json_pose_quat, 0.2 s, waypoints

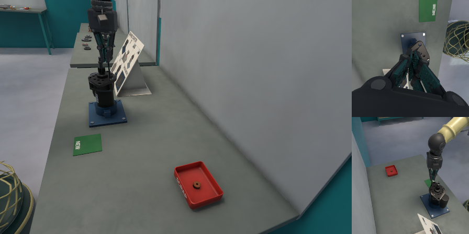R 750 -252 269, -1 2 -100, -87 49 2, 4. Base. Camera 608 -959 464, 47 70 -53, 86 -50 9
{"arm": {"position": [0.750, -0.252, 0.269], "rotation": [0.001, 0.507, -0.862, -0.010], "gripper": 0.004}, "base": [0.000, 0.000, 0.000]}

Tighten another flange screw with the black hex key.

{"arm": {"position": [0.747, -0.250, 0.270], "rotation": [0.005, 0.386, -0.923, -0.007], "gripper": 0.000}}
